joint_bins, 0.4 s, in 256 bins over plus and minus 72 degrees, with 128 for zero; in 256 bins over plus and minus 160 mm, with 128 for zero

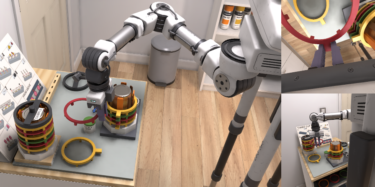R joints 50 99 -87 115 -74 90 76, 650 71 201, -12 2 -99, -17 -98 0, 15. Torso joints 668. Base. Camera 512 894 1005, 2 -77 -64, -99 -9 8

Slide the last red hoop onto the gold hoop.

143 135 132 137 136 121 176 0 128 128 128 128
